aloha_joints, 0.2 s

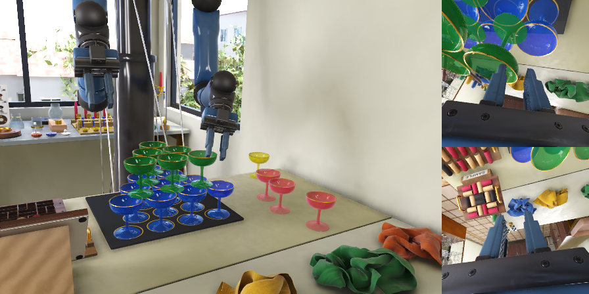R joints 15 6 133 4 -106 -4, 499 -314 973, 54 -8 -84, 16 99 1, 28. L joints -24 7 101 10 -73 2, 540 -29 830, 45 -39 -80, 42 89 -19, 28. Torso joints 638. Base. Camera 1281 -541 1070, -79 56 -24, 57 82 4
[-0.414, 0.118, 1.768, 0.181, -1.275, 0.031, 0.30, 0.263, 0.098, 2.326, 0.064, -1.847, -0.067, 0.30, 0.638, 0.000, 0.000, 0.000]

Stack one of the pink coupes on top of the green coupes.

[-0.413, 0.123, 1.785, 0.181, -1.298, 0.034, 0.30, 0.264, 0.098, 2.326, 0.065, -1.847, -0.067, 0.30, 0.638, 0.000, 0.000, 0.000]
